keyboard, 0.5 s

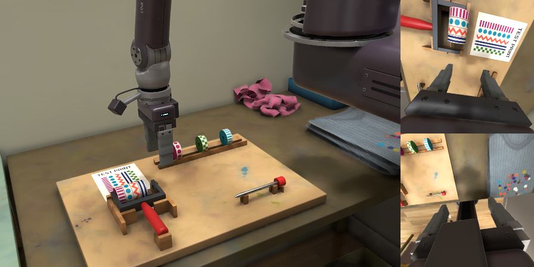R 261 215 889, 0 100 0, 86 0 51, 94. L -106 419 800, -1 100 0, -46 -1 89, 66. Base. Camera 529, -2 43 90, 100 4 0

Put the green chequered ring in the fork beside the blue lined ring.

R> d1 w1 L> d57 f4 w102
